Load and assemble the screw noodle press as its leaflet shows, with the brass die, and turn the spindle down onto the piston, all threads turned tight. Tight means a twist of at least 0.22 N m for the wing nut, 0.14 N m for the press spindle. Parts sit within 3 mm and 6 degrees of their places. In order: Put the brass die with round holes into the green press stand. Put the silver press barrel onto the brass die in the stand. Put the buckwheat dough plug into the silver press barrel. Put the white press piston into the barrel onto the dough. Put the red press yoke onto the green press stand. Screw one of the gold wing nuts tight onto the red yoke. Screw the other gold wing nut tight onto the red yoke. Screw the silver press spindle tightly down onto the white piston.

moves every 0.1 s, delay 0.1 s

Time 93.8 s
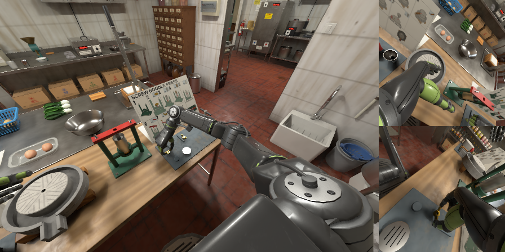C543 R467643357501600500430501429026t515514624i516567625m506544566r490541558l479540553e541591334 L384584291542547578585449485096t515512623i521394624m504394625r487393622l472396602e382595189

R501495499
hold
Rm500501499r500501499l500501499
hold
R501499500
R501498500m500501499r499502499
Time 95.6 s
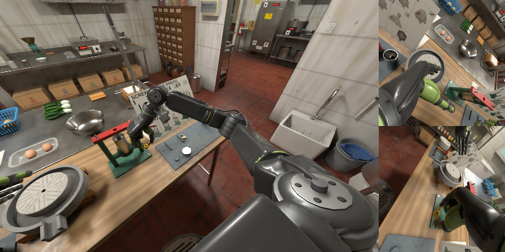C543 R445603338501600501410501456027t515514624i516567625m506545562r490543556l478542551e534579338 L384584291542547578585449485096t515512623i521394624m504394625r487393622l472396602e382595189

R459464497500513500500
R459464499500513501500
R459464499500512501500
R460466499501512501500
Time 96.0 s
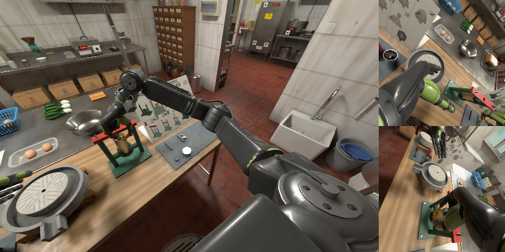C543 R429590338501600500404501472027t515514624i516567625m506545562r490543556l478542551e522572338 L384585291542547578585449485096t515512623i521394624m504394625r487393622l472396602e383595189

R462475499501510501500
R465485500501507501500
R469497502
R472505503
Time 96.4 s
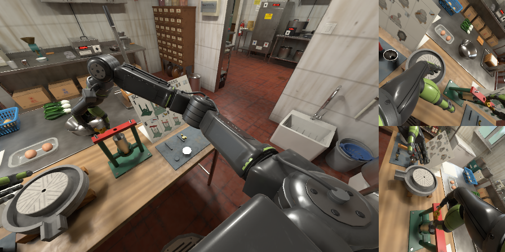C543 R411581338500600501401501484027t515514624i516567625m506545562r490543556l478542551e503561332 L384585291542547578585449485096t515512623i521394624m504394625r487393622l472396602e383595189

R480508503
R488505502
R495502501
hold
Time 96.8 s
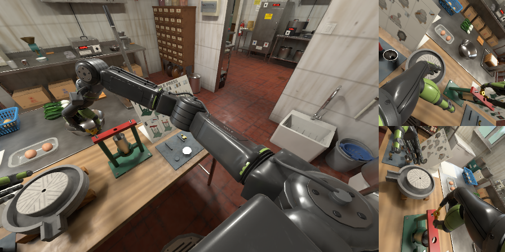C543 R404584339500600501401500484027t515514624i516567625m506545562r490543556l478542551e497559328 L384585291542547578585449485096t515512623i521394624m504394625r487393622l472396602e383595189

hold
hold
R502500500499500500500
R501501500
R501503499499500500500
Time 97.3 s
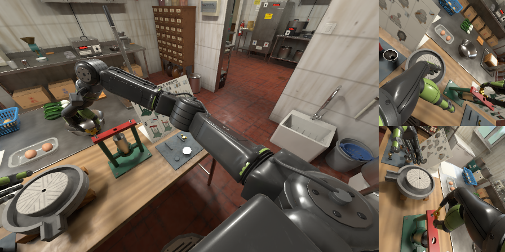C543 R404584339500600500401500484027t515514624i516567625m506545562r490543556l478542551e496560328 L384584291542547578585449485096t515512623i521394624m504394625r487393622l472396602e383595189

R502504499
R502504500
R502504500
R502505499
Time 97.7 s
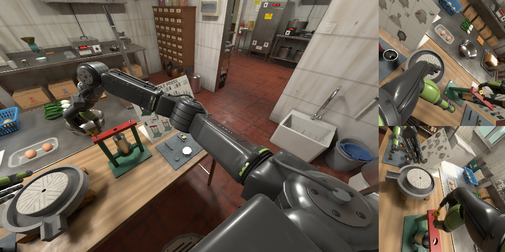C543 R404586339500600500401500484027t515514624i516567625m506545562r490543556l478542551e496561328 L384585291542547578585449485096t515512623i521394624m504394625r487393622l472396602e383595189

R502505499
R502505499
R502504500
R502504500
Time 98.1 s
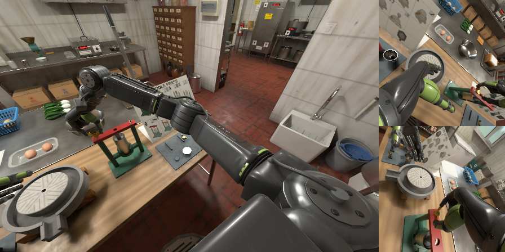C543 R404589339500600500401500484027t515514624i516567625m506545562r490543556l478542551e497563328 L384585291542547578585449485096t515512623i521394624m504394625r487393622l472396602e383595189

hold
R502498500
hold
hold
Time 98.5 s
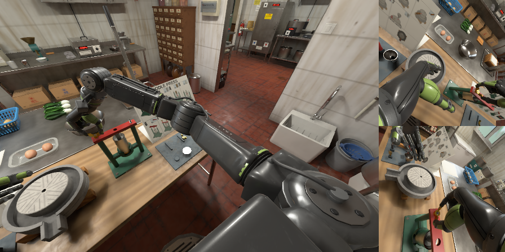C543 R404589339500600500401500484027t515514624i516567625m506545562r490543556l478542551e497563328 L384585291542547578585449485096t515512623i521394624m504394625r487393622l472396602e383595189

R502499499
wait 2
Rt501515498i501486496
R502499500500501500500t500504500i500496499
R503499500t500499500i500501500
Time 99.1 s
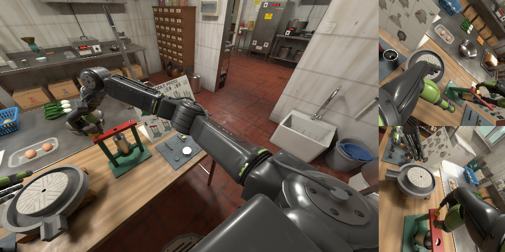C543 R404589339500600500401500485028t515514624i515567625m506545562r490543556l478542551e497563328 L384584291542547578585449485096t515512623i521394624m504394625r487393622l472396602e383595189

R505499500500500500500t500497500i501503500
R508501497t500495500i501506500m500500501
R512502494i500511500m500499505r500499502l500499501
R514501494t500501500i500510499m500499506r500498506l501498505
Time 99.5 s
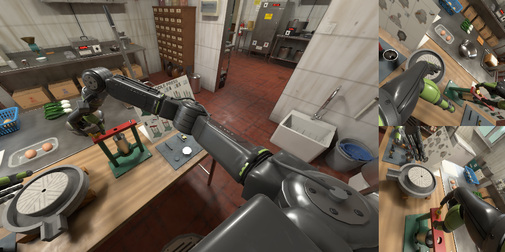C543 R406590338500600500401500485036t515510624i515576626m506545564r490543556l478541551e500565330 L384585291542547578585449485096t515512623i521394624m504394625r487393622l472396602e383595189

R512499497t500504500i500508499m500500506r500498504l500499504
R505499508i500502500m500500506r500498507l501499506
R499499519t500503500i500498500m500499505
R505499523m500499504r500499505l501499504
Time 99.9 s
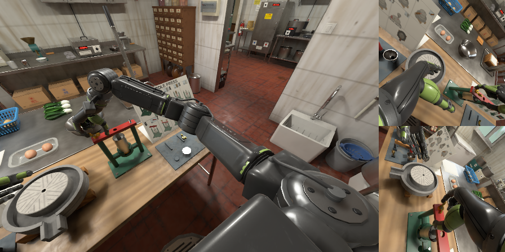C543 R408590341500600499401500485035t515513624i516582625m506544572r490540563l478539557e501565331 L384584291542547578585449484096t515512623i521394624m504394625r487393622l472396602e383595189

R516499519i499497500l500500502
R525499509i499497500m500500501
R528499497i499496500m500500501l500500501
R522499483i499495500
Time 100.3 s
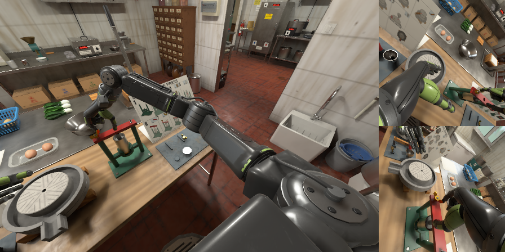C543 R417590345500600500401500485034t515514624i514582625m506544574r490540566l478539559e509567334 L384585291542547578585449485096t515512623i521394624m504394625r487393622l472396602e383595189

R511499475i500494500
R495499474
R484500479
R477500491i501500500
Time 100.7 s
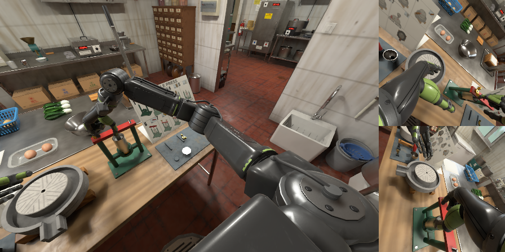C543 R415590336500600500401500485030t515514624i514575625m506543574r490540566l478539560e508569334 L384584291542547578585449485096t515512623i521394624m504394625r487393622l472396602e382595189

R476500504i501502500
R483500516i501504501
R494499524i500506501
R508498525i500506501
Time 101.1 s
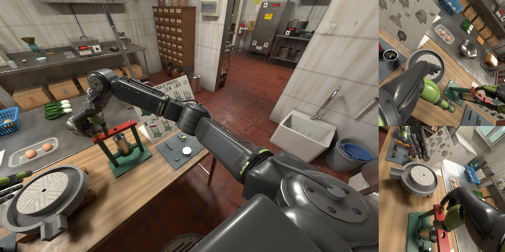C543 R408591341501600499401501484031t515514624i516577626m506544574r490540566l478539560e501566330 L384585291542547578585449485096t515512623i521394624m504394625r487393622l472396602e383595189

R519499519i499504500
R526499508e522503512
R527499495i499498499
R520499482i500496499
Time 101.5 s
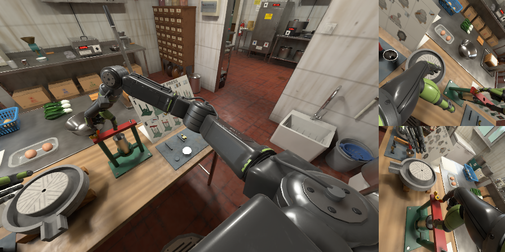C543 R417591345500600500401500485035t515514624i515585626m506544574r490540566l478539560e509567334 L384585291542547578585449485096t515512623i521394624m504394625r487393622l472396602e383595189

R509500474i500494499
R495499474i501494500
R483499480
R476500492
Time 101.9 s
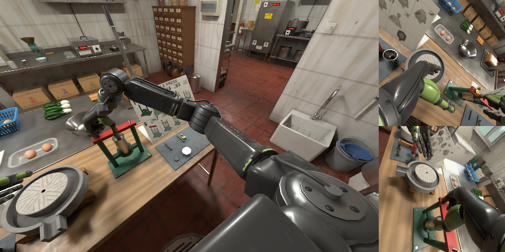C543 R415591336500600500401500485031t515514624i515575625m506544574r490540566l478539560e508569334 L384584291542547578585449485096t515512623i521394624m504394625r487393622l472396602e382595189

R476500505
R484500517i500504500
R495499524i500505500
R510499524i499506500
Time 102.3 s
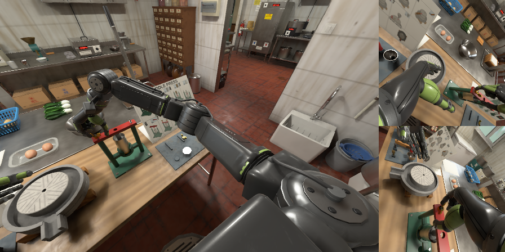C543 R408591341501600499401501484031t515514624i516577625m506544574r490540566l478539560e501565331 L384585291542547578585449485096t515512623i521394624m504394625r487393622l472396602e383595189

R521499518
R526499506
R526499493i500498501
R518499481i500496501
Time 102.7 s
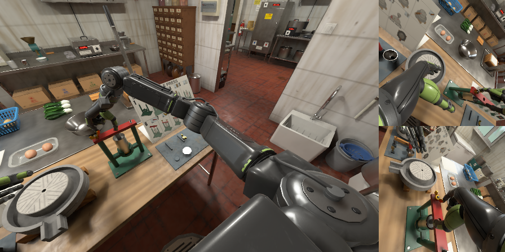C543 R417591344500600500401500485035t515514624i514585625m506544574r490540566l478539560e509568334 L384585291542547578585449485096t515512623i521394624m504394625r487393622l472396602e383595189

R507499474i501494501
R493499475i501493500
R483499481
R476499493
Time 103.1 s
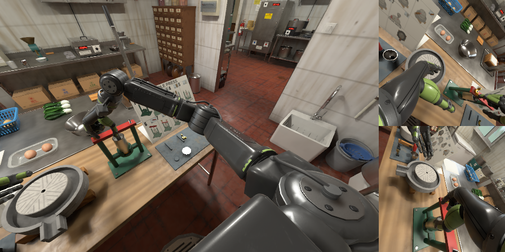C543 R415591336500600500401500485031t515514624i515576626m506544574r490540566l478539560e507570333 L384584291542547578585449485096t515512623i521394624m504394625r487393622l472396602e382595189

R476499506i501502500
R485500518i500504500
R497500525i500505500
R511499524i499505500
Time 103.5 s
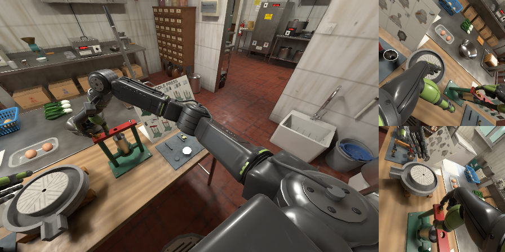C543 R408592342501600499401501484032t515514624i516578626m506544574r490540566l478539560e501566331 L384585291542547578585449485096t515512623i521394624m504394625r487393622l472396602e383595189

R521499517i499503500e516501509
R526499504e523504512
R526499491i499498499e524509510
R517499479i500496499
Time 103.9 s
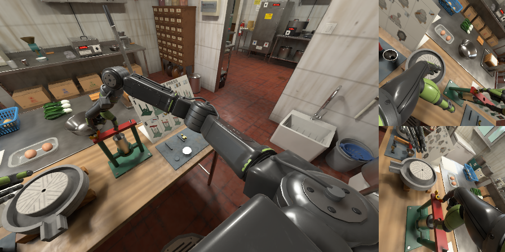C543 R417591344500600500401500485035t515514624i514584625m506544574r490540566l478539560e510568334 L384585291542547578585449485096t515512623i521394624m504394625r487393622l472396602e383595189

R506499474i500494499
R492499475i501495500
R481499482i501497501
R476500495i501500501
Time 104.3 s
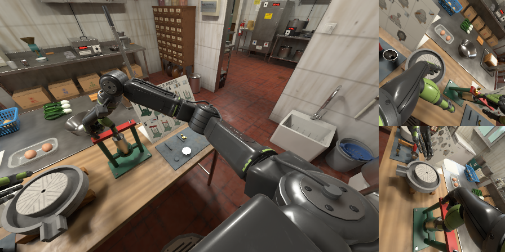C543 R414591335500600500401500485031t515514624i514575625m506544574r490540566l478539560e507569333 L384585291542547578585449485096t515512623i521394624m504394625r487393622l472396602e382595189

R477500507
R485500513i501504501
R495499514i500505500
R501498509i500505500
